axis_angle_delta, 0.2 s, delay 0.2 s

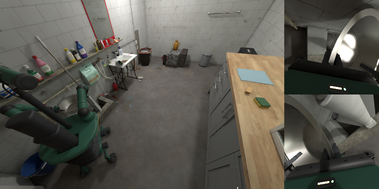R 601 -43 550, -3 56 -83, 4 -83 -56, 13. L 528 235 570, 39 -27 -88, 43 -79 44, 13. Base. Camera -745 -592 1648, 66 -23 -71, -41 -91 -9

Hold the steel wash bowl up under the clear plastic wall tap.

right position: 1.3 -0.8 0.8; rotation: 0.91 -0.09 0.41 1.4; gripper: 0.0
left position: 1.3 -1.1 1.3; rotation: 0.81 -0.23 -0.54 0.9; gripper: 0.0
base: 0.0 0.0 0.0
